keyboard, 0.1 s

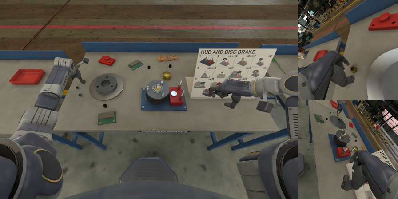R 308 445 276, -1 100 1, -71 -1 70, 28, tips 17 17 107, 16 77 107, 6 43 74, -10 41 66, -21 40 59. L -470 608 557, 1 100 -1, 57 -2 -82, 24, tips 15 -20 124, 15 -74 125, 6 -43 74, -10 -41 66, -21 -39 59. Base. Head 0 57. Camera 654, 0 84 54, 100 0 0

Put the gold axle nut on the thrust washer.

L> a1 f1 w1
